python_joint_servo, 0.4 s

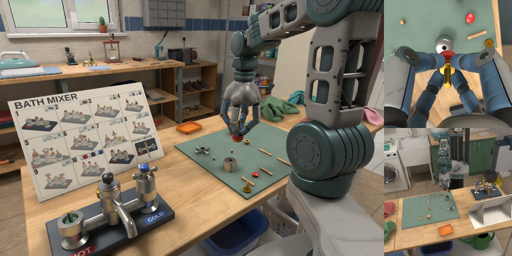R joints 17 -21 1 116 0 64 -130, 527 -31 166, -1 0 -100, -69 72 1, 17, tips 0 -19 156, 18 0 156, 0 17 157, -18 0 157. Torso joints 570. Base. Camera -80 326 478, 87 -28 -41, -30 -95 2
arm.servo_j([0.305, -0.361, 0.011, 2.025, -0.007, 1.114, -2.270])
arm.gripper.move(0.017)
arm.move_thumb(0.000, -0.019, 0.156)
arm.move_index(0.018, 0.000, 0.156)
arm.move_middle(0.000, 0.017, 0.157)
arm.move_ring(-0.018, 0.000, 0.157)
torso.move(0.570)
base.move(0.000, 0.000, 0.000)

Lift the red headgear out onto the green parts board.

arm.servo_j([0.393, -0.275, 0.226, 2.006, 0.003, 0.909, -2.231])
arm.gripper.move(0.002)
arm.move_thumb(0.000, 0.000, 0.146)
arm.move_index(-0.014, 0.000, 0.134)
arm.move_middle(0.000, -0.016, 0.133)
arm.move_ring(0.014, 0.000, 0.135)
